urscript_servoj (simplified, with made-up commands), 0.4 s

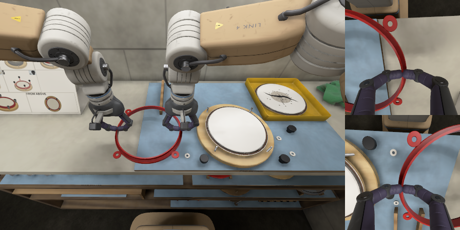R joints 114 -9 -111 77 -70 25 87, 397 -23 75, 0 0 -100, 0 100 0, 0, tips 0 -8 130, 0 7 131. L joints 117 21 -115 103 -69 18 82, 397 185 74, 1 -1 -100, 0 100 -1, 0, tips 0 7 130, 0 -7 130. Torso joints 419. Base. Head 0 49. Camera 109 2 485, 66 0 -75, 0 -100 0
right: servoj([1.9820, -0.1613, -1.9377, 1.3472, -1.2261, 0.4392, 1.5172])
right: rq_move(255)
right: set_thumb([0.000, -0.008, 0.130])
right: set_index([0.000, 0.007, 0.131])
left: servoj([2.0385, 0.3588, -2.0029, 1.8054, -1.2035, 0.3096, 1.4238])
left: rq_move(255)
left: set_thumb([0.000, 0.007, 0.130])
left: set_index([0.000, -0.007, 0.130])
set_torso([0.419])
set_base([0.000, 0.000, 0.0000])
set_head([0.0010, 0.8504])

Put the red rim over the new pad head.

right: servoj([2.0439, 0.0499, -1.9707, 1.4993, -1.2237, 0.4500, 1.4369])
right: set_thumb([0.000, 0.008, 0.117])
right: set_index([0.000, -0.020, 0.109])
left: servoj([2.0458, 0.1209, -1.9708, 1.5690, -1.2216, 0.4191, 1.4388])
left: set_thumb([0.000, -0.009, 0.117])
left: set_index([0.000, 0.019, 0.108])
set_base([0.000, 0.000, 0.0001])
set_head([0.0033, 0.8509])
